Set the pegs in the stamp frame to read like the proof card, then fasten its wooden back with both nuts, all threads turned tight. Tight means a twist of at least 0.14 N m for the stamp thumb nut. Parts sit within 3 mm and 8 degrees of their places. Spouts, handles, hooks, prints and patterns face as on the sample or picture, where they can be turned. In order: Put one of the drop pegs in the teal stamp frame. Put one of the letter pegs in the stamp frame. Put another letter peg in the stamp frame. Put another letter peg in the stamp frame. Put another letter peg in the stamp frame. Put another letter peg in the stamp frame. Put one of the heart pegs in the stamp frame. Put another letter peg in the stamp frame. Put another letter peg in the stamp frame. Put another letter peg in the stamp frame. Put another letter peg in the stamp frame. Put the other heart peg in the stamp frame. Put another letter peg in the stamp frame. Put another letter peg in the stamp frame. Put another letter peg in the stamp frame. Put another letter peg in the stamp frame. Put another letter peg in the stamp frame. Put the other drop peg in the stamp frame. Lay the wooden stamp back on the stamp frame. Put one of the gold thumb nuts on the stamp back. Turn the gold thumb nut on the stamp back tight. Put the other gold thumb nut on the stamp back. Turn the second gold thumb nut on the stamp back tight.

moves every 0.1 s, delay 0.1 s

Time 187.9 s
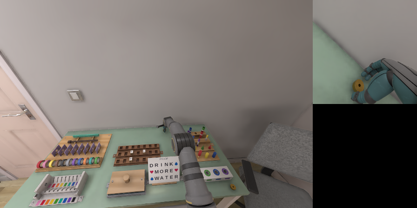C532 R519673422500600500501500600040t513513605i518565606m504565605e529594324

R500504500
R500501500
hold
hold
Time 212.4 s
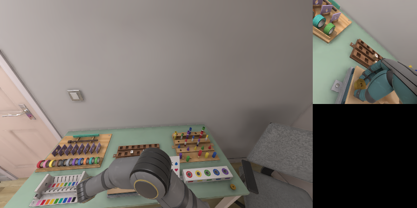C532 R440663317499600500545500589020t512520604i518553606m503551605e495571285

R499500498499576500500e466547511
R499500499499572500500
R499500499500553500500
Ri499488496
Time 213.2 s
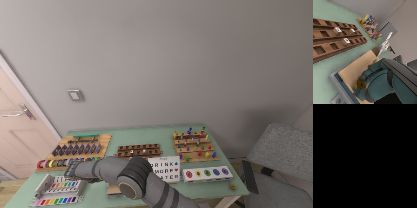C532 R440664317500600500598499522019t513520604i518553606m503551606e485587289

Rt501508498i500494498m500498499
Rt500499500i500499500m500499500
R499500500500497501500i500501500m500501500
R499500501500494501500t500498500i500501500m500502500
R499500501500485501500t500498500i500502500m500502500
R499499501500474500500t500497500i500502500m500503500
R500499501500457500500t500494500i499508499m500511499
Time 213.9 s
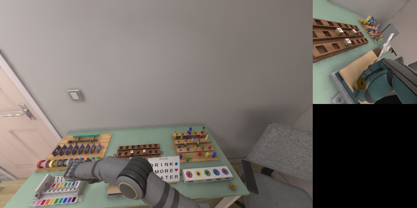C532 R440664317500600500595500530025t513518604i518557606m503554606e486585289

R500499501500442500500t500497500m501512499
R501499501500431500500t499500500i500504499m501508499e528457486
R501499500500425500500t500502500m501501500
R500499500500424500500i500499500
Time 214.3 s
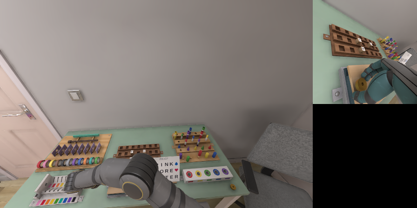C532 R440664317500600500569500573037t513515604i518563605m503564605e491577286

R501499500500423500500
R501500499500424500500
R501500498500424500500
R500500498500424500500
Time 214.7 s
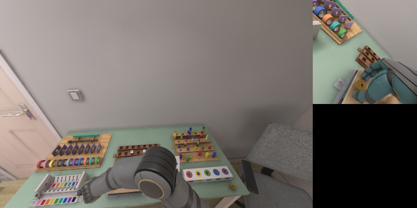C532 R439663317500600500482500598034t513516604i518563605m504563605e506562283

R500500498500424500500
R501500499500423500500
R503500499499423500500
R503500499499424500500
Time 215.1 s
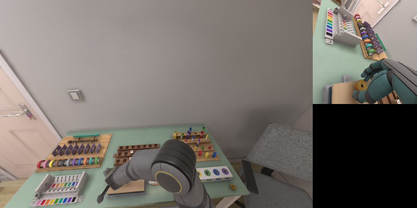C532 R438663317500600501415499552034t513516604i518562605m504563605e513560287

R503500500499424500500
R502499501500424500500
R503500502500424500500
R503500503500424500500e476536531
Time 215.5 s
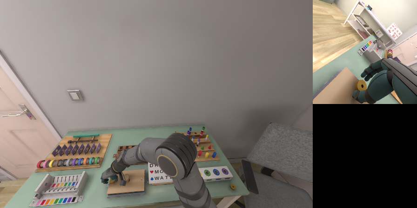C532 R439663316499600501404500472034t513516604i518562605m504563605e512565296

R502500503500424500500
R502500502500424499500
R502500501500424499500
R503500501500424499500
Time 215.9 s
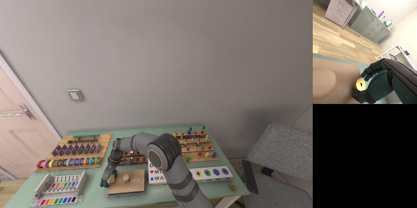C532 R439663316499600501447500415034t513516604i518562605m504563605e505575302

R502500501500428499500
R502500501500448499500
R502499500500470499500
hold
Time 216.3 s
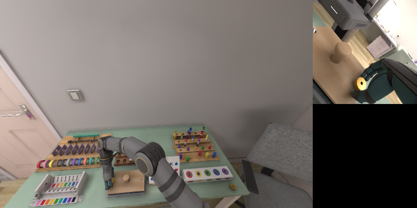C532 R439664316499600500527500404034t513516604i518562605m504563605e493591304

hold
hold
hold
R501500500500502500500t500504500i500495500m500495500
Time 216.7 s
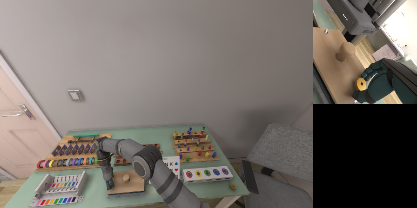C532 R440663316500600500533500405034t513516604i518562605m504563605e493591304

R501500500500503500500
R501499500500505500500t500504500i500495500m500495500
R500499500500508500500t500504500i500495500m500495500
R500499500500514500500t500504500i500495500m500495500
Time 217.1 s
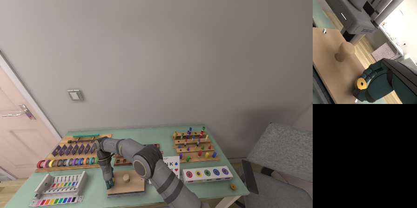C532 R440663316500600500529500404025t513519604i518557605m504558605e493591304

R500500500499523500500t500499500i500497500m500495500e510487501
R501499500500540501500i500500499m500495500
R501499500500557501500m500495500
R501499501500569500500t500506499i500496499m500500499
